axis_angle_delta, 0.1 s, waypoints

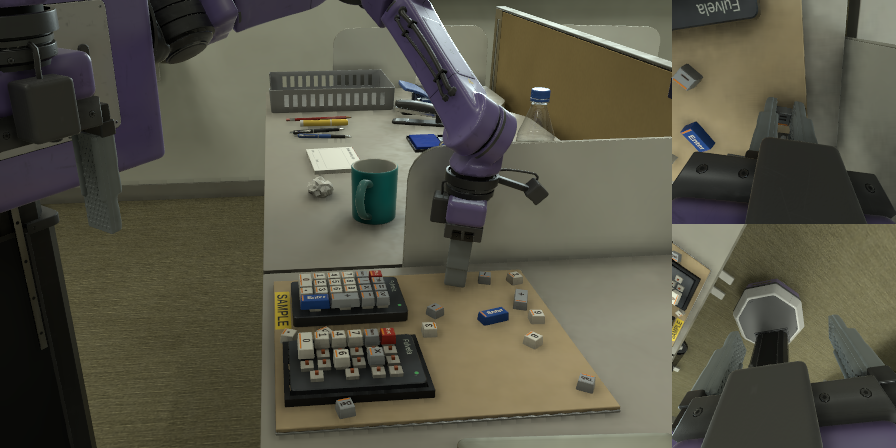R 386 -175 271, 0 0 -100, 0 -100 0, 94. L 456 378 21, -7 -3 -100, -38 93 0, 17. Base. Camera 794 -404 466, -52 75 -40, 82 57 -1

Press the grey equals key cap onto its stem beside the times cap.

right position: 0.1 0.0 0.0
left position: -0.1 0.0 2.2; rotation: 0.19 0.72 -0.67 0.8; gripper: 1.5
base: 0.1 0.0 0.0
